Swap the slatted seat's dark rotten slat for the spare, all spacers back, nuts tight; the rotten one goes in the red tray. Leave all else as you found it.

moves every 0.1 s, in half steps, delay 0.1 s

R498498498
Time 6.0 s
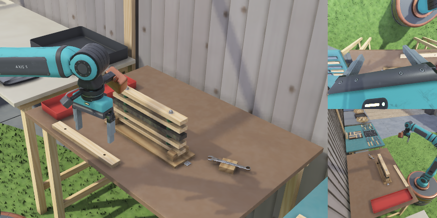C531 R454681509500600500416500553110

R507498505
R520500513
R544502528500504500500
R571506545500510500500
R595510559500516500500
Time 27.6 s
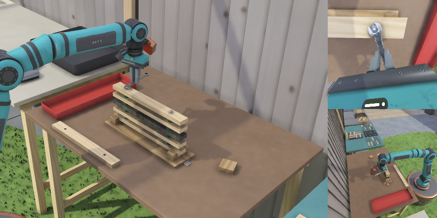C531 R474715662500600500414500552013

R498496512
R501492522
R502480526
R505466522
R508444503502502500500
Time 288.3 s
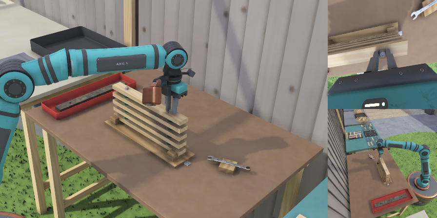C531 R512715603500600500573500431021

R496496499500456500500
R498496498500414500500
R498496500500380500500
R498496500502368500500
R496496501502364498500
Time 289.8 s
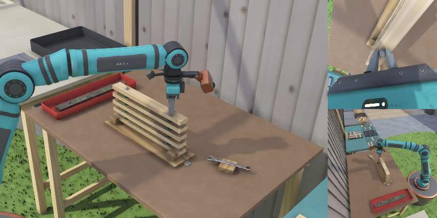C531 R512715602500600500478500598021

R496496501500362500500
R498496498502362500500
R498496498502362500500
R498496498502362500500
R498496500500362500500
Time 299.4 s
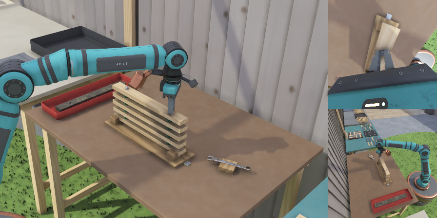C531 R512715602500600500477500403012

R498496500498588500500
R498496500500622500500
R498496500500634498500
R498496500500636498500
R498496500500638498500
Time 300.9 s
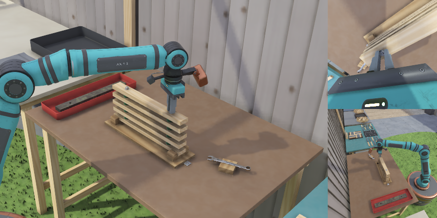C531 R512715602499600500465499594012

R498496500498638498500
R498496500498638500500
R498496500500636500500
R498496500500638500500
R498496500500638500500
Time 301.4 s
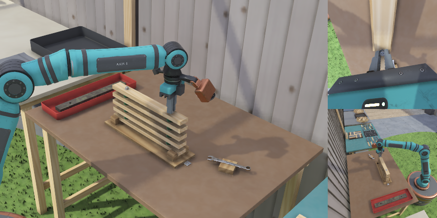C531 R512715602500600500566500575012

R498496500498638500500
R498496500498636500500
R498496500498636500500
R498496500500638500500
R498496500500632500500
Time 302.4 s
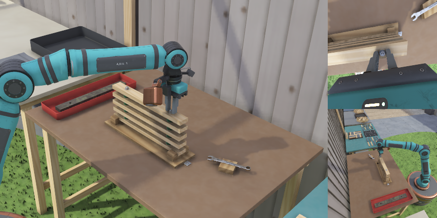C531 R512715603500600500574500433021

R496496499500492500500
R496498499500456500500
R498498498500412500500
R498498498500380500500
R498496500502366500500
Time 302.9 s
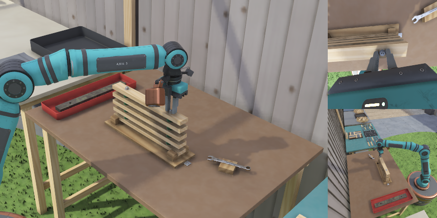C531 R512715602500600500585500447021

R496496501502364500500
R496496501502362498500
R496496499500362498500
R498496498500362498500
R498496498500364498500
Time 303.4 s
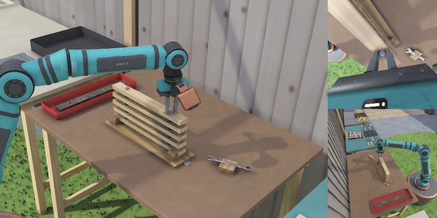C531 R512715603500600500592500540021

R498498498502364500500
R496498499502362500500
R496496499502362500500
R498496500500362500500
R498496500500364500500
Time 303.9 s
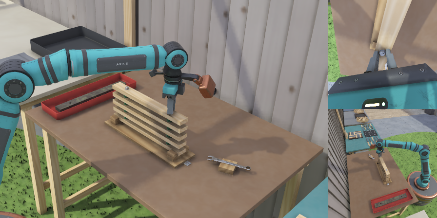C531 R512715602499600500517500599021

R498498500502364500500
R498498498502362500500
R498496498502362500500
R498496498502362500500
R498496500500362500500
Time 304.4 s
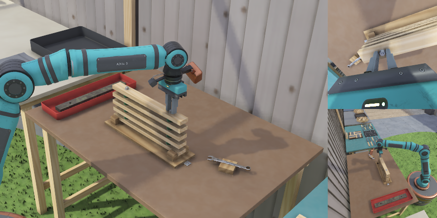C531 R512715602500600500421500561021

R496496499500362500500
R496498499500362500500
R496498499500364500500
R498498500500364500500
R498496500500364500500
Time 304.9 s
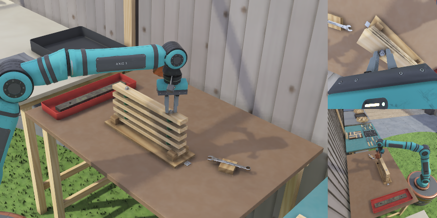C531 R512715602500600500405500468021

R498496500500362502500
R498496498500368502500
R498496498500396500500
R498498500500430500500
R496496501500462500500
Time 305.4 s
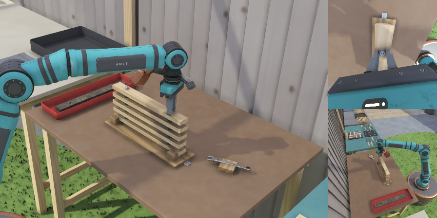C531 R512715602500600500461500408021

hold
hold
R498498498500500500486
hold
hold
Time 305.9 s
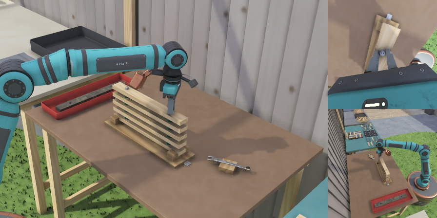C531 R512715602500600500477500403013

hold
hold
hold
R498498500500544500500
R498498500500588500500
R498498500500624500500
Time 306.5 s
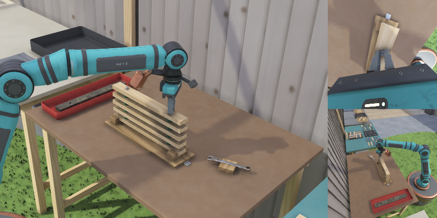C531 R512715602500600500466500406012

R498498500500634500500
R498498500500636500500
R498498500500636498500
R498498500500638498500
R498498500500638498500
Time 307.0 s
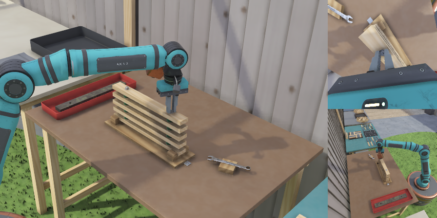C531 R512715602499600500404499473012

R498498500500638498500
R498498500500638498500
R498498500500638498500
R498498500500636498500
R498498500500636498500
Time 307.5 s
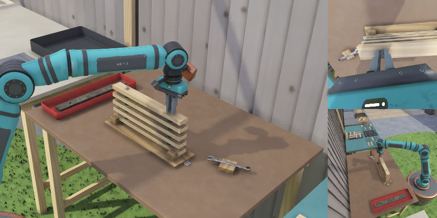C531 R512715602499600500425499566012

R498498500500636498500
R498498500500638498500
R498498500498638498500
R498498500498638500500
R498498500498638500500
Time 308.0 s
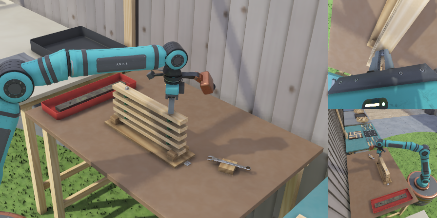C531 R512715602500600500513500599012

R498498500500638500500
R498498500500638498500
R498498500500638500500
R498498500498636500500
R498498500498636500500
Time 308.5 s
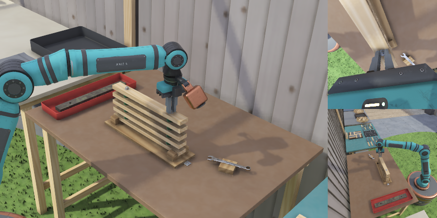C531 R512715602500600501590500543012

R498496500498636500500
R498496500500638500500
R498496500500632500500
R498496500500606500500
R498496500500572500510
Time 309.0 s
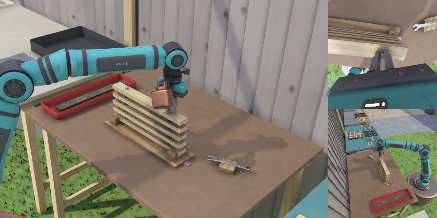C531 R512715602500600500587500450012

R498496500500538500509
hold
hold
R496498499502492500500
R496498499502454500500
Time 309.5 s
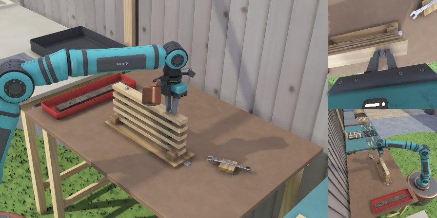C531 R512715603500600500573500431021

R496496499500412500500
R498496498500380500500
R498496498500368498500
R498498498500364498500
R496496499500362498500
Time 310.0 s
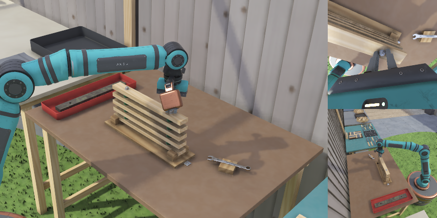C531 R512715602500600500600500491021

R496496501500362500500
R498496500500362500500
R498498500502362500500
R498498498502362500500
R496496499502364500500
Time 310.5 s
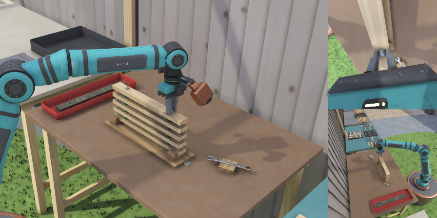C531 R512715603499600500562501579021

R496496499502364500500
R496496501502364498500
R498498500502362498500
R498496498502362500500
R498496498500362500500
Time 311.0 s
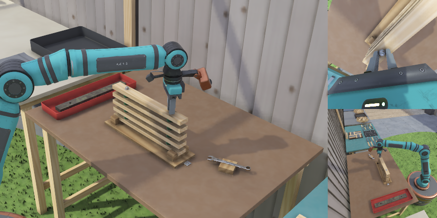C531 R512715603500600500469500595021

R498496498500362500500
R498498500500362500500
R498498498500362500500
R498498498500364500500
R498496498502364500500
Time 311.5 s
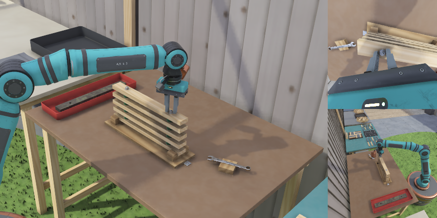C531 R512715602500600499403500526021

R496496501500364502500
R498496500500362502500
R498498500500362500500
R498498498500362500500
R496496499500368500500
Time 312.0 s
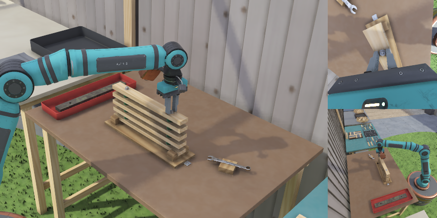C531 R512715603500600500425500434021

R496496501500396500500
R498496500500430500500
R498496500500464500500
hold
hold
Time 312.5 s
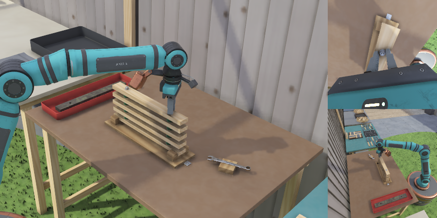C531 R512715603500600500476500403021

R498498498500500500486
hold
hold
hold
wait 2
R496498501500546500500
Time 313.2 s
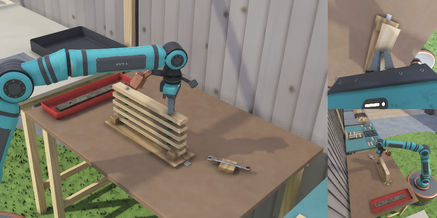C531 R512715602500600500477500403012

R496498501500592500500
R496498501500630500500
R496498501500640500500
R496498501500644500500
R498498500500644500500
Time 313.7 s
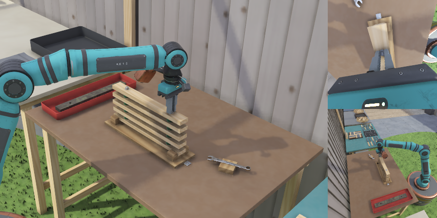C531 R512715602500600500426500433012

R498498500500644500500
R498498500500644500500
R498498500500644498500
R498498500500646498500
R498498500500646498500
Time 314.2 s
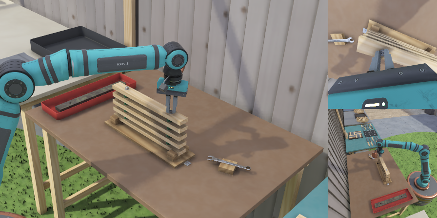C531 R512715602499600499405499530012

R498498500500646498500
R498498500500644498500
R498498500500644498500
R498498500498644498500
R498498500498646498500
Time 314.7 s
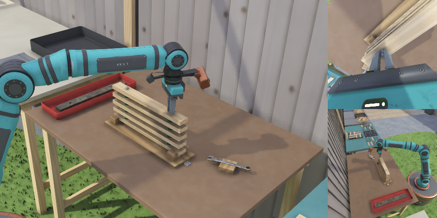C531 R512715602499600500478499597012

R498498500498646498500
R498498500498640498500
R498498500500610500500
R498498500500576500500
R498498500500540500500
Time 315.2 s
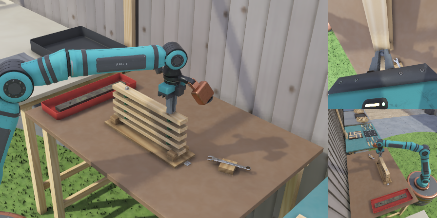C531 R512715602500600500569500572013

hold
hold
hold
hold
R498496500500500500512
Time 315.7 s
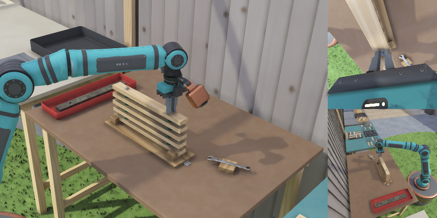C531 R512715602500600500581500559013

hold
hold
hold
hold
hold
R498482498
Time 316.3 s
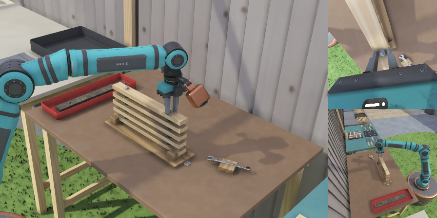C531 R512715603500600500581500559025

R501466496
R523454489500498500500
R550456479502492500500
R584478468500484500500
R607500457500476500500
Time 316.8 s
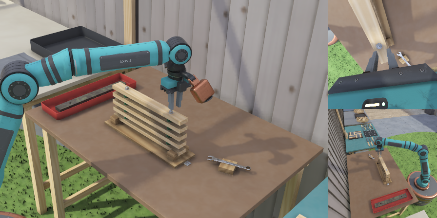C531 R517709601500600500579500561025

R620522451500472500500
R624534450500470500504
R622544451500470498500
R619552453500470498500
R613564454502470498500
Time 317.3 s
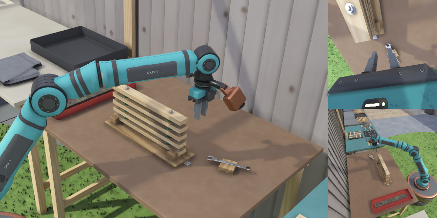C531 R542715591499600500566501576029

R605574457502470500500
R594590463500470500500
R582600466500470498500
R561606475500474498500
R540600482500478498500
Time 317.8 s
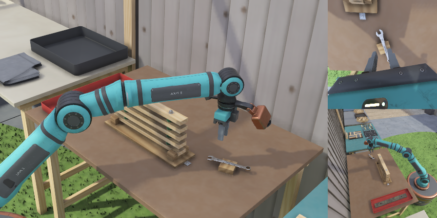C531 R564735582499600500546500589029

R521580489500486500500
R509560495500492500500
R504538497
R500522498
R498512498
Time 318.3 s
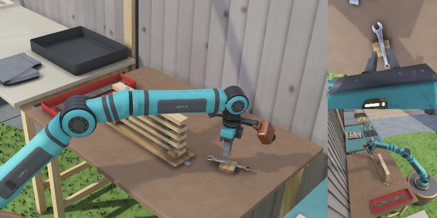C531 R567747581499600500540500592029

R498506498
hold
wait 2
R496496501
hold
hold
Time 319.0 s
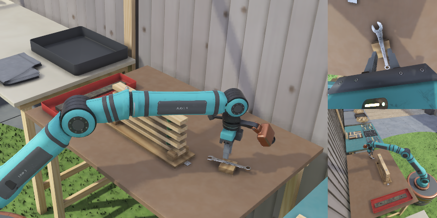C531 R567749581499600500540500592029

hold
R498512500
R496528501500498498500
R496540501
R496538501
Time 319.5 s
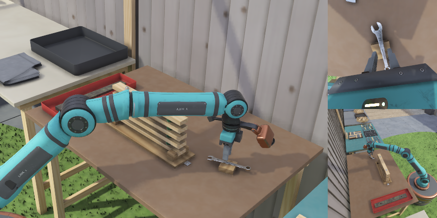C531 R567753581500600500539500592029

R498530500
R498522500
R498514498
R498508498
hold
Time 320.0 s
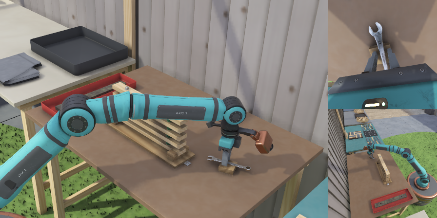C531 R567758581500600500539500592029

hold
hold
R496496501500500500477
hold
hold
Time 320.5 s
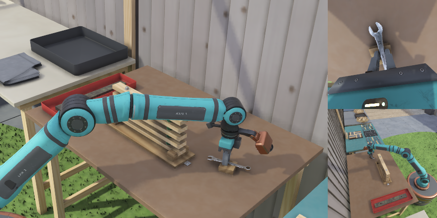C531 R567759581500600500539500592013

hold
R498494498
R498480498
R498458498
R494424503500496500500
R489394508500490500500
R482372515500478500500
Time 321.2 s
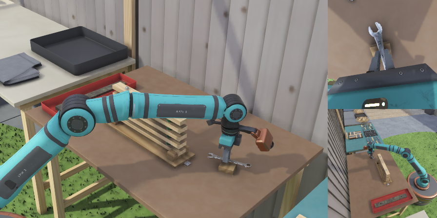C531 R567754581500600500539500592013

R473362522500468500500
R460364532500460500500
R449368541500458500500
R437376553500456500500
R426384563502454500500
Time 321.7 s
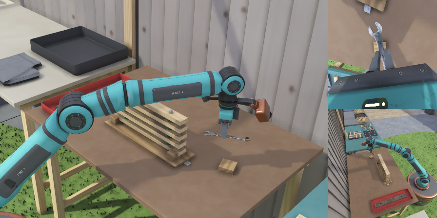C531 R562728586500600500518500598013

R417398570502454500500
R410410575502454500500
R404422580500454500500
R399432585500454500500
R395442589500454500500
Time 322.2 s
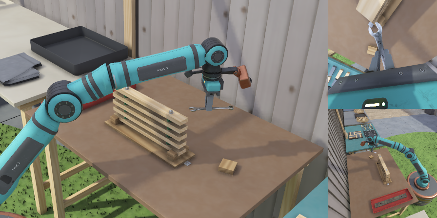C531 R545707601500600500485500599013

R394448592500454500500
R392458592502454500500
R392464592502454502500
R390472594502454502500
R388476594500456502500
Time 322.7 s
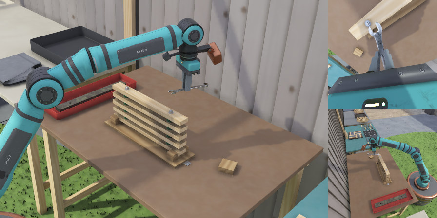C531 R522697622500600500450500587013

R388480596500456500500
R388484594500454500500
R388488594502454500500
R388494594502454500500
R388500596502454500500
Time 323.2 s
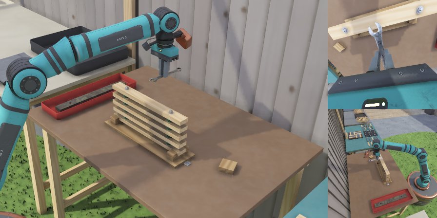C531 R502694640500600499427500568013

R388506596500454500500
R390522594500456502500
R395538589500458502500
R410560575502466502500
R429574558502474500500
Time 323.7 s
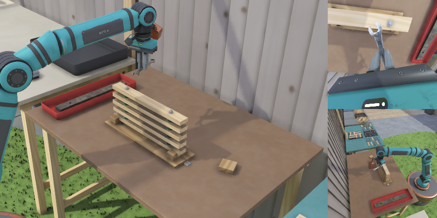C531 R478699662500600499408500539013

R453570537
R474558520500492500500
R487540508
R494526503
R496514501
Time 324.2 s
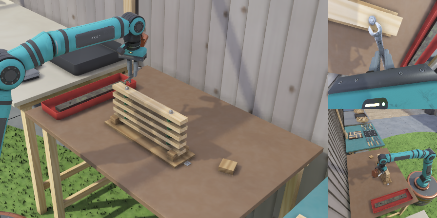C531 R471711668500600499405500530013

R498508498
hold
R498500498
hold
hold
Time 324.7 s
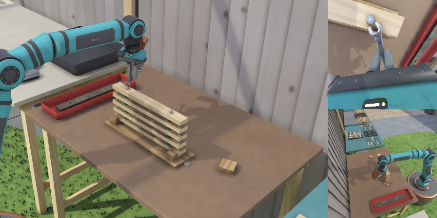C531 R471714668500600500405500530013

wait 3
R499502494502504500500
R501506490502508500500
R500504484
R499500480
R497498478500502500500
